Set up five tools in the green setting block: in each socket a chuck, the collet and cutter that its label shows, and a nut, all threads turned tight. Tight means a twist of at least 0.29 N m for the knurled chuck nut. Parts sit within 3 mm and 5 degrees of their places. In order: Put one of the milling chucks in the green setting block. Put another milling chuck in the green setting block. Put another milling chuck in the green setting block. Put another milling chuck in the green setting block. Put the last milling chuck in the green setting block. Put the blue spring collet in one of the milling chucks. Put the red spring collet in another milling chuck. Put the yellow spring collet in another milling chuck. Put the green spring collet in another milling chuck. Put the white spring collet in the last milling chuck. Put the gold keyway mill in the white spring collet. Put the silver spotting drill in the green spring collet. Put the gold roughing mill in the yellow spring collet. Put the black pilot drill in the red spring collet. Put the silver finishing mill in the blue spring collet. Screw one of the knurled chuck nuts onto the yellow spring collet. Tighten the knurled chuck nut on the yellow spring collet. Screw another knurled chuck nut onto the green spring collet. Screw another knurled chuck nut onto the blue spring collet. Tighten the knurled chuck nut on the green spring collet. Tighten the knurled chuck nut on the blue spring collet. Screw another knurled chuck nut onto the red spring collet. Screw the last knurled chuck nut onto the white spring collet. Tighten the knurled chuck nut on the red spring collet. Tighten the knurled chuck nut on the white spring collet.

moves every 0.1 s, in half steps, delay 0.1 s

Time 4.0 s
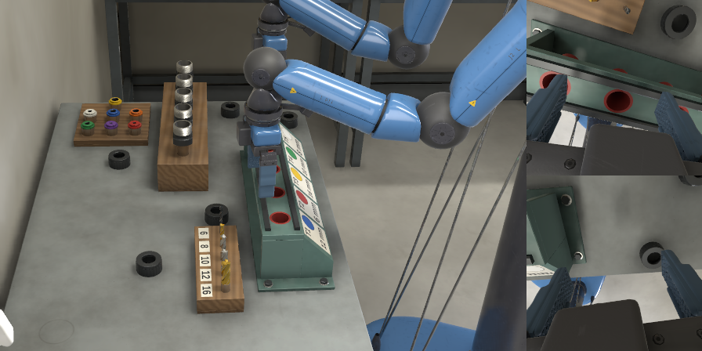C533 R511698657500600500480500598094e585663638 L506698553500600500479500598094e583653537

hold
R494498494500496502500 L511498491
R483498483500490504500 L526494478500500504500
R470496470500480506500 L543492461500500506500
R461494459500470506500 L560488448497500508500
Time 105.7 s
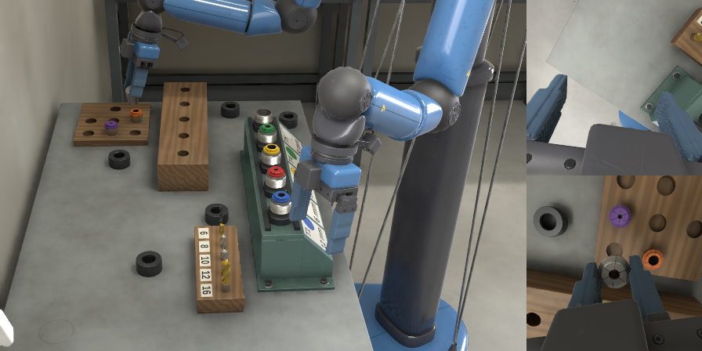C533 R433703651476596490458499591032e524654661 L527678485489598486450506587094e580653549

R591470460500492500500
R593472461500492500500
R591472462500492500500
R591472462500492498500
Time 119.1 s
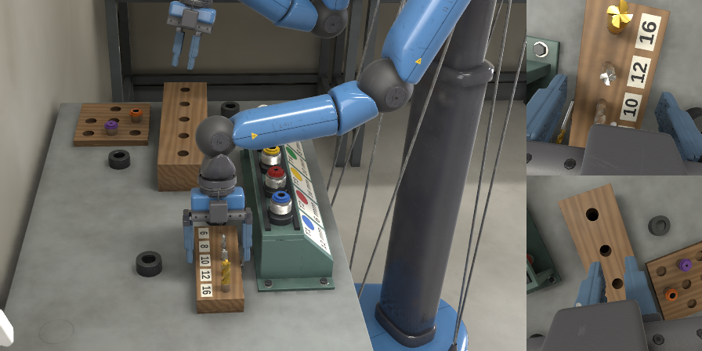C533 R462675627482594470402484509023e542656662 L487725524503597474400501490094e561648559

L502528502
L500514500
hold
hold
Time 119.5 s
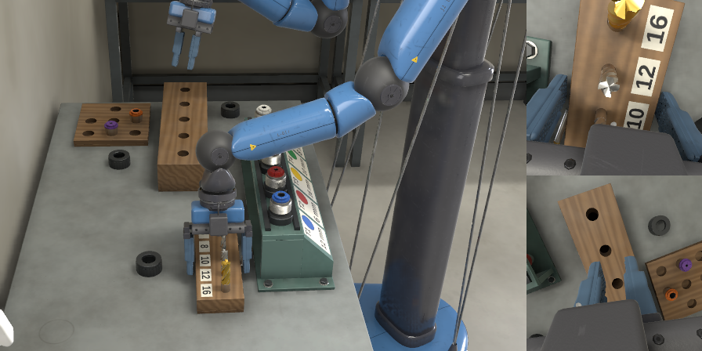C533 R462675627482594470402484509023e542656662 L487730524503597474400500490094e559647559

L502500500500500500478
hold
hold
hold
hold
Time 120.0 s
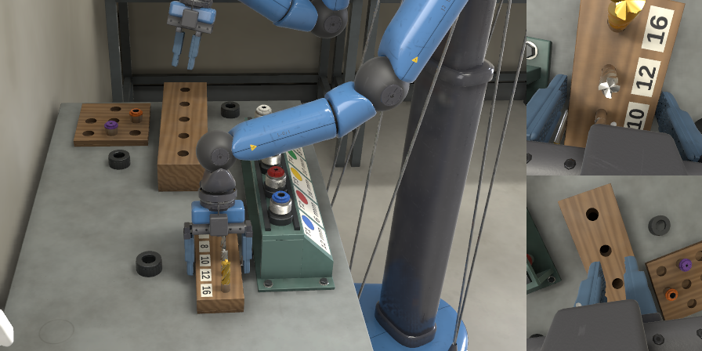C533 R462675627482594470402484509023e542656662 L487730524503597474400500490087e559647559

hold
L500498500
L500492500
L500488500
L498488500
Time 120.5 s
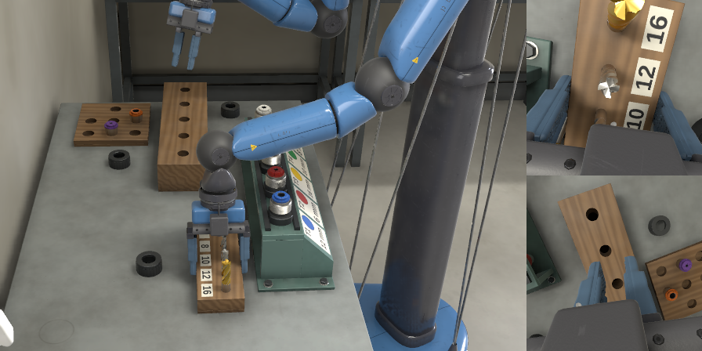C533 R462675627482594470402484509023e542656662 L488730524503597474400500490084e559648559

hold
hold
L484492501
L468490498
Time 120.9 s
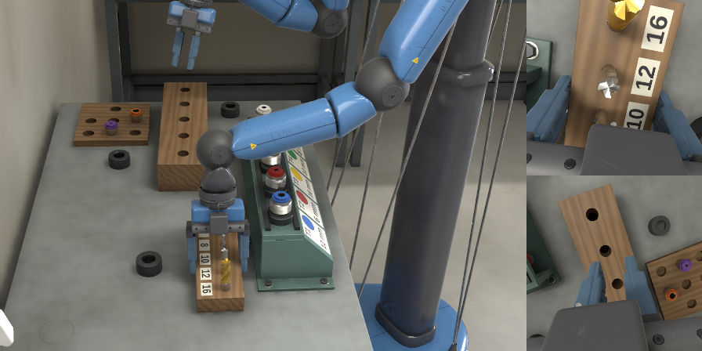C533 R462675627482594470402484509023e542656662 L487729524503597474400500490084e559648559

L460490497
L462492497
L472498500
L486510501500500502510
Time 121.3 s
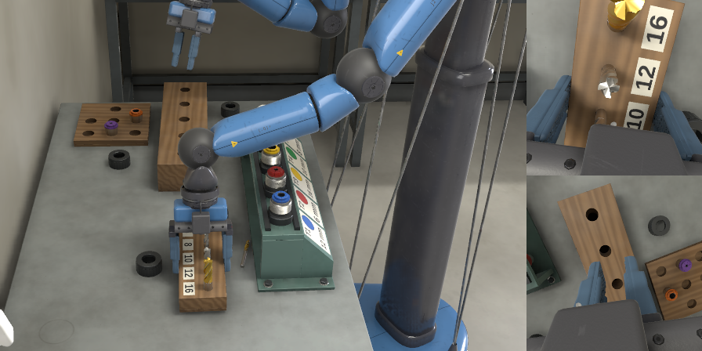C533 R462675627482594470402484509023e542656662 L479729523503597474400500490084e550643557

L496508500
L500498500
L500500500500500500500
hold
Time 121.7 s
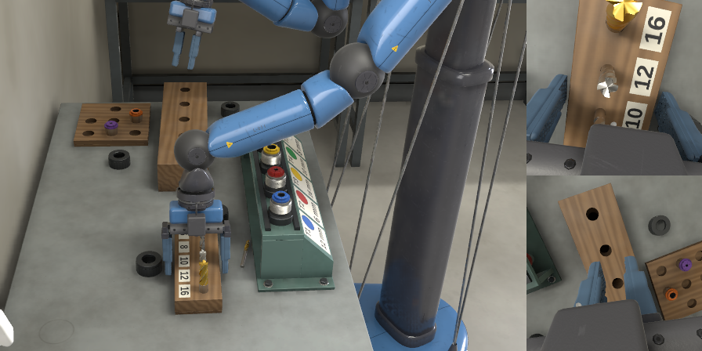C533 R463675627482594470402484509023e542656662 L478730523502597474400500490094e547640556

L500500500
hold
hold
hold
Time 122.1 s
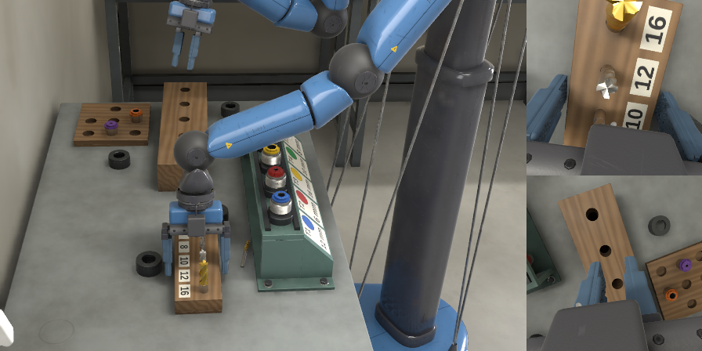C533 R462675627482594470402484509023e542656662 L477730523503597474400500490094e547640556

hold
L500478500
L500454500500498500500
L502434500500490500500
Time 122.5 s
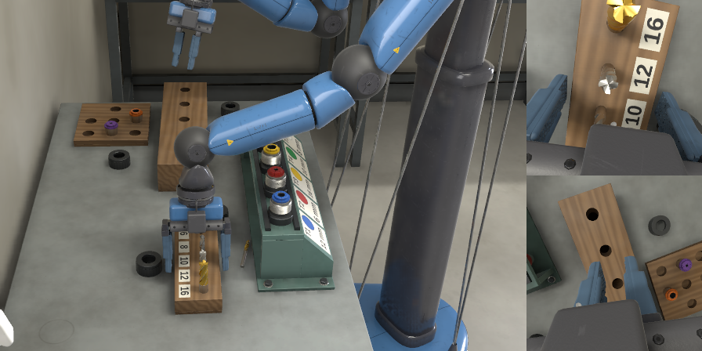C533 R462675627482594470402484509023e542656662 L477727523502597474401500490094e548641556

L504426502502482500500
L504426502502474500500
L506434502502468498500
L504440504502464500500
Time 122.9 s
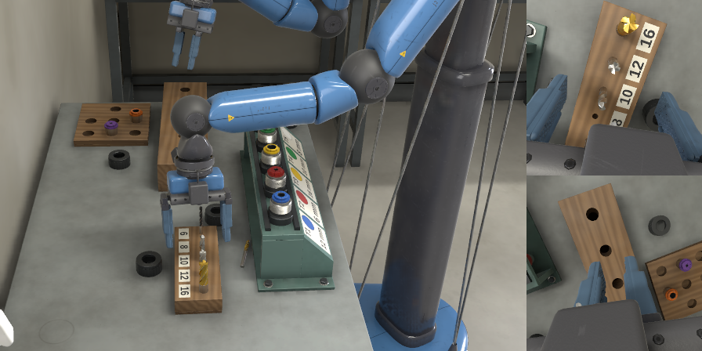C533 R463675627482594470402484509023e542656662 L478711523506597476403500474094e552643557

L506442506502464500497
L509446509502466500500
L511450511502466500500
L517458517502464500500
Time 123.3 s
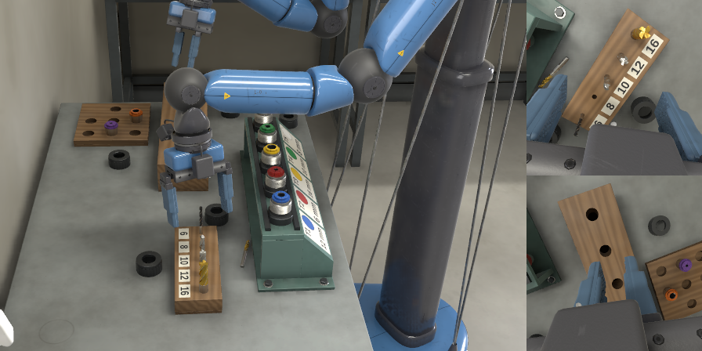C533 R462675627482594470402484509023e542656662 L480698525511597480414500449091e551643557

L522470524502464500500
L528494528502466500500
L528514530502466502500
L526526530502466502500
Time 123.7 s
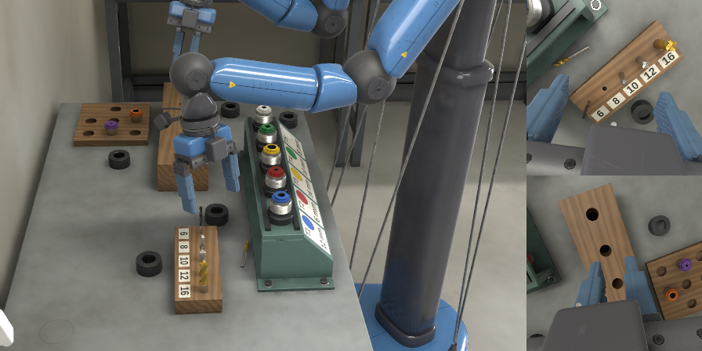C533 R462675627482594470402484509023e542656662 L485694530515598485431500428091e553644558

L524534528502466500500
L522538526502466502500
L522542526502466502500
L522546526502466502500
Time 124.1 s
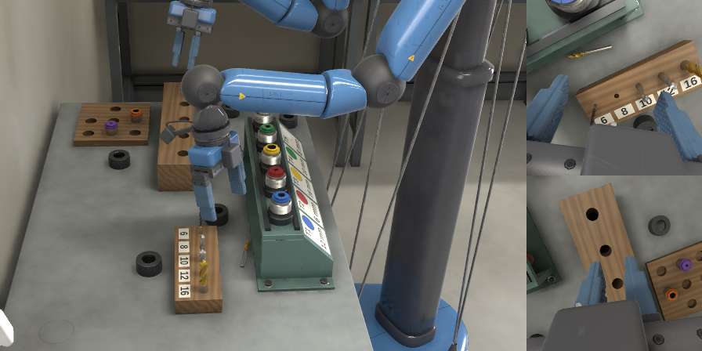C533 R462675627482594470402484509023e542656662 L490702536517598491452500412091e557647560

L522550524500466502500
L519552521500466502500
L515554517502468502500
L509542511502476502500
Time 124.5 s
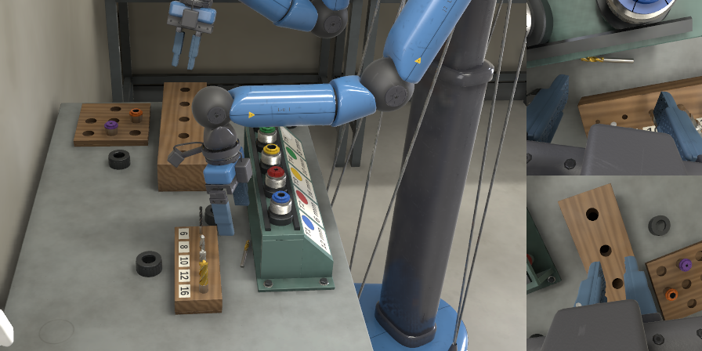C533 R462675627482594470402484509023e542656662 L495714541518598496477500403091e562649561

L504528504500486502500
L500514502500494502500
L500504500500498500500
hold
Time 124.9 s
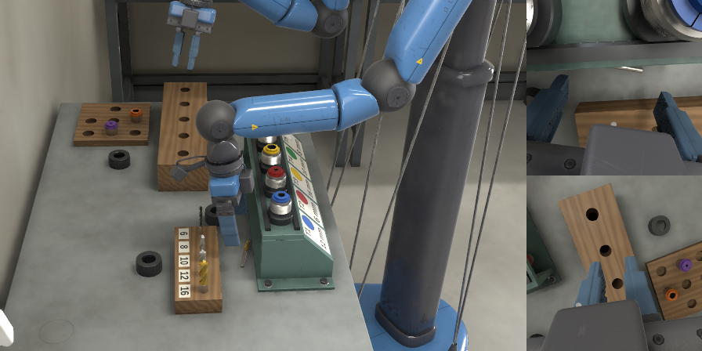C533 R462675627482594470402484509023e542656662 L495719542517598498487500401091e563649561

L500498500
hold
hold
L504520502500500498500
L506540502500498496500
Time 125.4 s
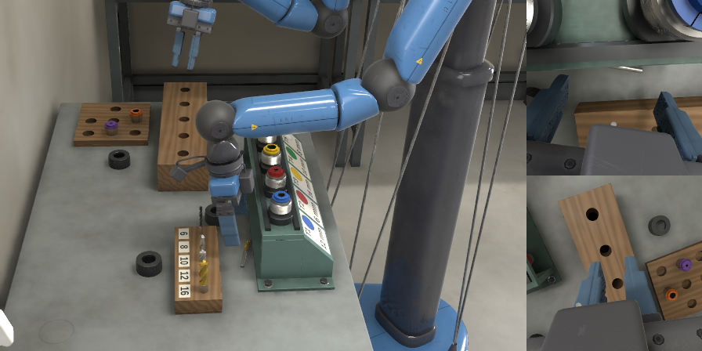C533 R462675627482594470402484509023e542656662 L495720542518598498487500401091e562649561

L504548500498498496500
L500548498
L502540498
L504530498
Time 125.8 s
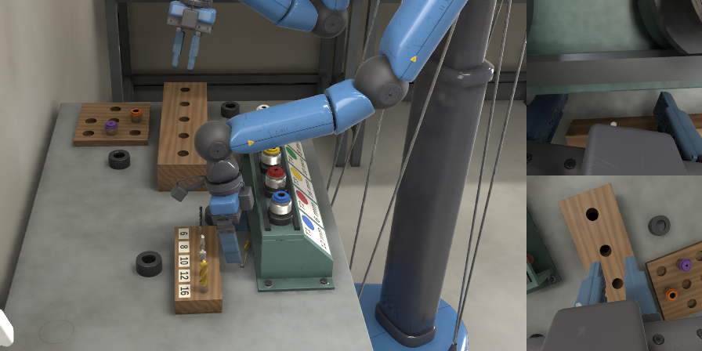C533 R462675627482594470402484509023e542656662 L496730543520598497488500401091e559648560

L508522501
L508514501
L504508500
hold
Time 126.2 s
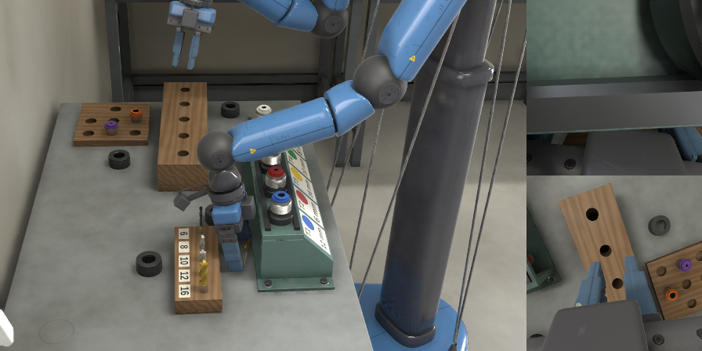C533 R462675627482594470402484509023e542656662 L497734542520598497488500401091e558647560

hold
L502502500500500500497
hold
hold
L502502500500500500497
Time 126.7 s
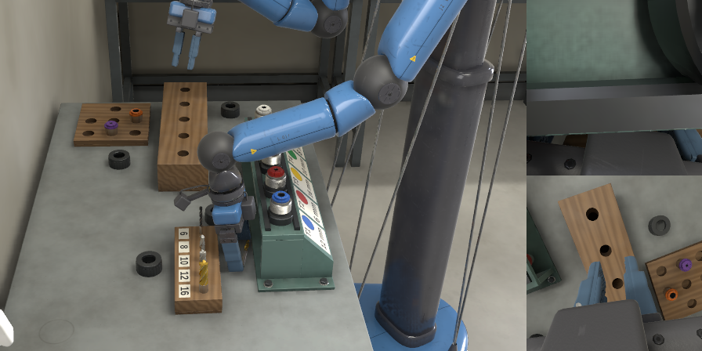C533 R462675627482594470402484509023e542656662 L497735543519598498488500401089e559647560

hold
L502502500500500498497
hold
L502502500500500500497
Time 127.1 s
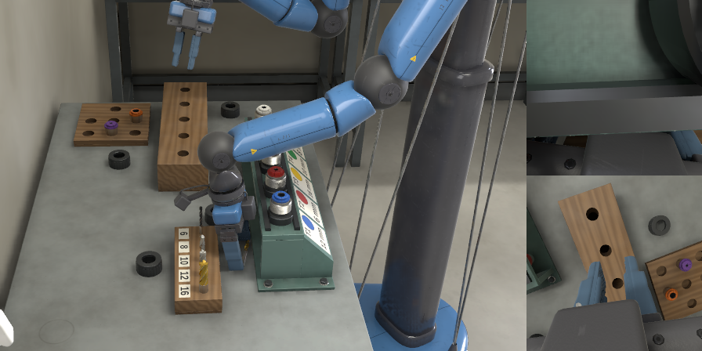C533 R463675627482594470402484509023e542656662 L497735543520598498488500401084e558647560

hold
L502502500500500500497
hold
hold
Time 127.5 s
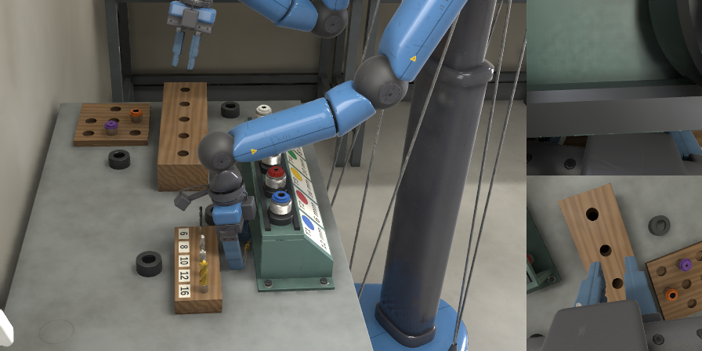C533 R462675627482594470402484509023e542656662 L497735543519598498488500401080e559647560

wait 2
L496498500500500502500
L492496501500498506500
L486494501501494514500
L484496501503492520500
L486498499503492518500
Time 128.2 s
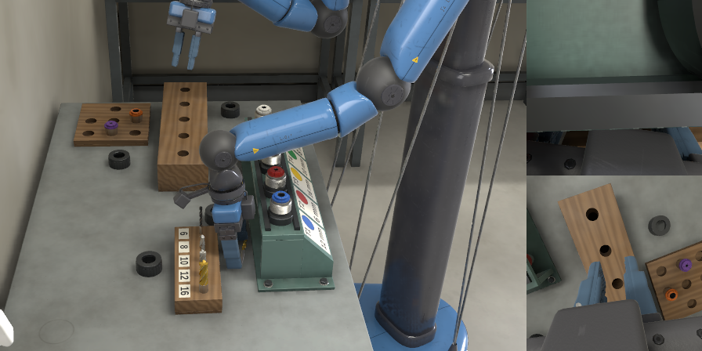C533 R462675627482594470402484509023e542656662 L496734543514599498490500401080e561648560

L490498499501494514500
L494504500499496510500
L496508500
L498510500
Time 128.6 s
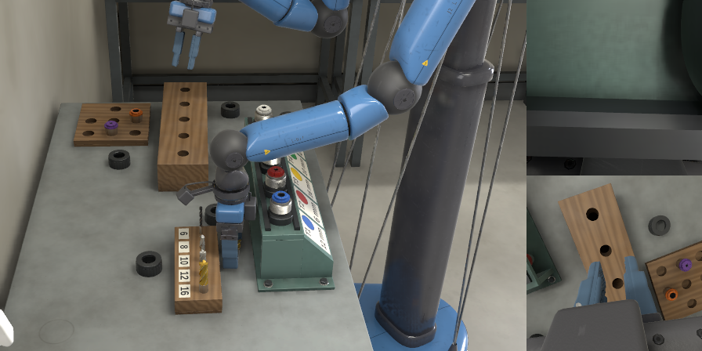C533 R463675627482594470402484509023e542656662 L493734543503600500494500400080e565650561

L500510500
hold
L502506500
hold
hold
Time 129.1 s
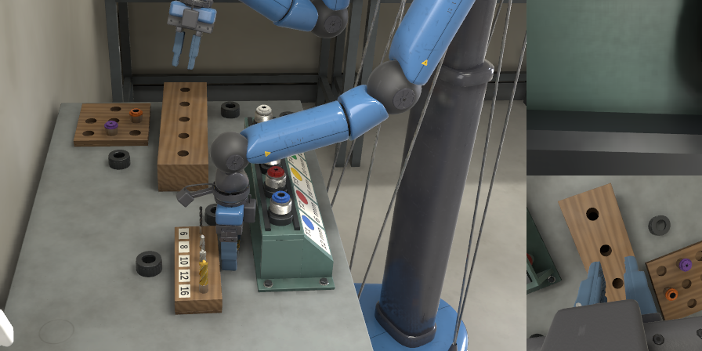C533 R463675627482594470402484509023e542656662 L493735543502600500495500400080e565650561

L502502500500500498490
L502496500500500498490
L500476500500500500490
L500452502502500500500
L502432504510502499500
